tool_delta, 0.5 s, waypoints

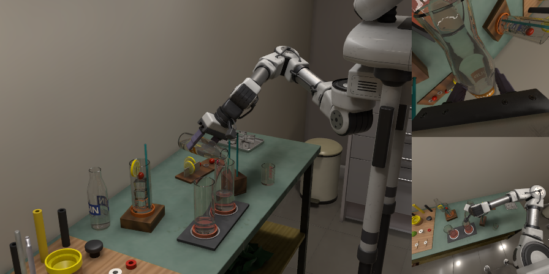R -33 667 1501, -63 78 6, -67 -50 -54, 56. Base. Camera 1701, 0 39 92, 100 1 0

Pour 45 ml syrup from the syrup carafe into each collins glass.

R506493508505515507490 B500500500
